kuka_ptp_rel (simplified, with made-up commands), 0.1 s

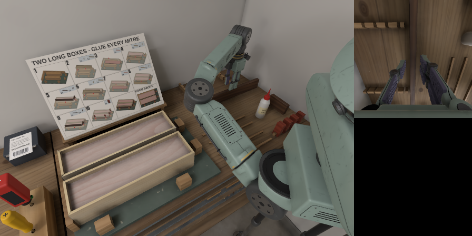R joints 35 106 81 76 76 102 22, 380 -560 99, 0 0 -100, -70 72 0, 34. Torso joints 598. Base. Camera 414 300 693, 19 -67 -71, -96 -27 -1

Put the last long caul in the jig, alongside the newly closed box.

PTP_REL {A1 -0.13, A2 -0.49, A3 0.42, A4 0.58, A5 0.34, A6 -0.63, A7 -0.25}
